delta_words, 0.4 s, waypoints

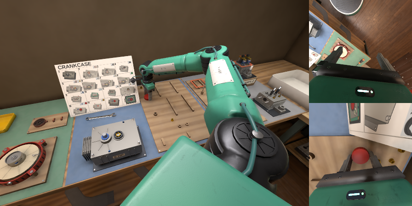R -43 582 704, -1 100 0, -46 0 89, 54. L -517 170 -50, 0 100 0, -66 0 -75, 110. Base. Head -49 42. Camera 598, 0 68 74, 100 0 0

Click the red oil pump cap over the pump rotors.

R left 1 up 13 near 3 tipaway 0 close 10 L right 0 B500500500 E501500
